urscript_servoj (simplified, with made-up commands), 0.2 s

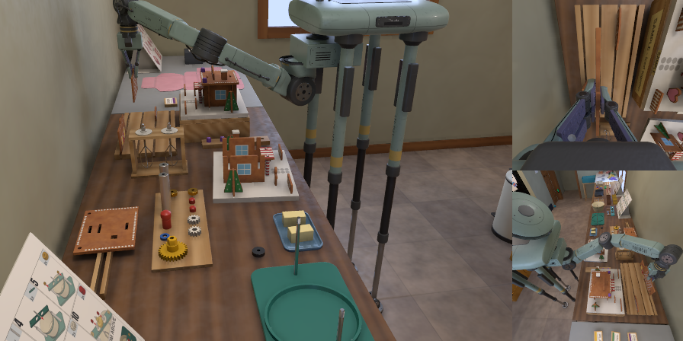R joints -12 118 90 56 67 105 -133, 802 -196 235, 1 1 -100, -100 7 -1, 5. Torso joints 602. Base. Camera 745 1558 678, -21 -87 -45, -97 23 1
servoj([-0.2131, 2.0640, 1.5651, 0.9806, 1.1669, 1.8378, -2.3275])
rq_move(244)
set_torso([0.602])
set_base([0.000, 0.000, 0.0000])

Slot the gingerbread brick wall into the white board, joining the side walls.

servoj([-0.3878, 2.1079, 1.4920, 1.1473, 1.1059, 1.8493, -2.3414])
rq_move(255)
set_base([0.000, 0.000, -0.0001])
